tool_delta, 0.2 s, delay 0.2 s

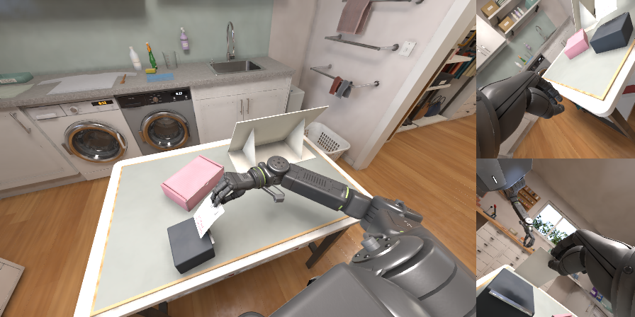R -56 404 269, -73 58 -36, -52 -82 -26, 0, tips 13 36 103, 19 45 104, 5 45 105, -8 36 47, -18 35 43. L -451 452 15, 3 97 26, -12 26 -96, 5, tips 12 -31 104, 18 -48 105, 3 -48 105, -10 -48 102, -23 -50 91. Base. Head -28 42. Camera 1403, 0 67 74, 100 0 0

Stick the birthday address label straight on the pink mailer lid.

R500505494499500500500t501505498i499497499m499498499r500499500l500500500 L500500500500500500499t500500500m499501500r500500500l500499500 B500500500 E501500
